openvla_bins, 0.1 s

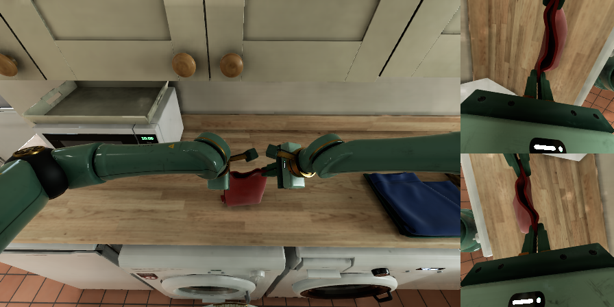R 107 54 567, -45 23 87, 0 -97 26, 5. L -12 59 570, 16 26 95, -1 97 -26, 5. Base. Head 0 46. Camera 1586, 0 -70 -72

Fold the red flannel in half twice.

129 135 128 128 128 128 0 129 135 128 129 128 128 0 128 128 128 128 128
